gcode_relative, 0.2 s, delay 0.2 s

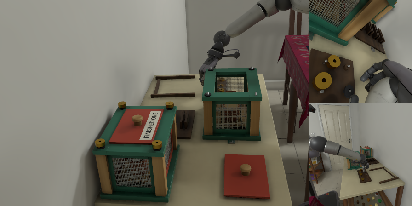R 534 -345 36, 0 0 -100, 82 57 0, 18, tips 14 18 90, 14 61 91, 6 36 62, -8 34 55. Base. Camera 826 1042 661, -3 -90 -44, -99 8 -9

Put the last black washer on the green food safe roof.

G91 G1 X-0.2 Y0.0 Z-1.1 A0.0 B0.0 C0.0 S18.4
